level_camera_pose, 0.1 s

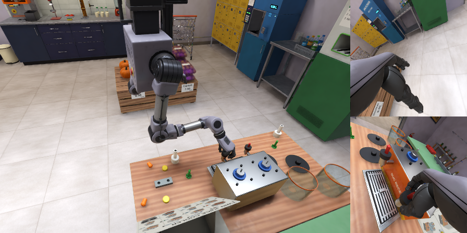R 328 837 670, -1 100 0, 82 1 -58, 43, tips 15 17 124, 23 74 125, 5 76 125, -12 43 57, -28 41 51. L 73 745 1313, 0 100 0, -65 0 -76, 96, tips 15 12 123, 26 -105 124, 5 -106 125, -16 -106 122, -40 -102 103. Base. Camera 1038, 2 64 77, 100 -3 0
R582709417499600500582501442043t500500500i500500500m500500500r500500500l500500500 L518686578500600500435500424096t500500500i500500500m500500500r500500500l500500500 B500500500

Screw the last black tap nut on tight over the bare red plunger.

R582709418499600500599501489043r500498507l500499505
